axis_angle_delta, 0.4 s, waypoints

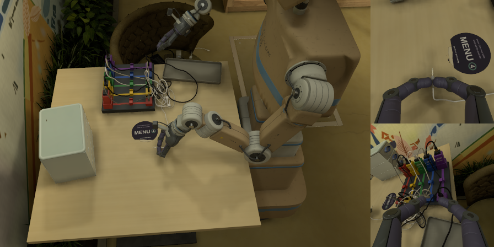R 481 -178 133, 74 34 -58, 9 -90 -42, 22, tips 0 -19 146, 0 19 147. L 492 237 21, 51 -2 -86, -5 -100 0, 0, tips 0 9 130, 0 -8 131. Base. Camera 429 899 1124, -3 -57 -82, -100 4 1

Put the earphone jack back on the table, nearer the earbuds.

right position: 0.0 0.0 0.0; gripper: 2.2; index: 0.0 0.1 0.0
left position: -6.3 -2.2 0.2; rotation: 0.00 0.02 -1.00 14.6; gripper: 0.0; thumb: 0.0 -1.5 -1.2; index: 0.0 2.3 -1.7
base: 0.0 0.0 0.0
